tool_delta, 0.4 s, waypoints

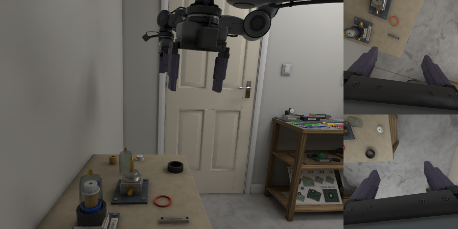R -36 -22 923, -4 100 -5, -20 4 98, 94. L 53 20 450, -4 99 10, 97 1 26, 94. Base. Camera 344, 1 19 98, 100 -4 0

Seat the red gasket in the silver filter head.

R494499500
